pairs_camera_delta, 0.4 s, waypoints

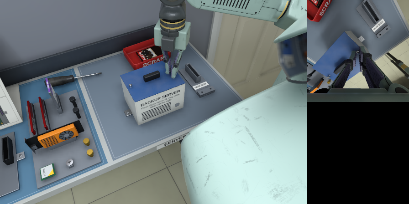R 54 -99 705, 4 64 76, 95 21 -24, 7. Camera 611, -4 -64 -77

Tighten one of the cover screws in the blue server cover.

position x=-4 y=-3 z=+3 rotation rx=+2.6 ry=+36.8 rz=+44.5 grip=-7
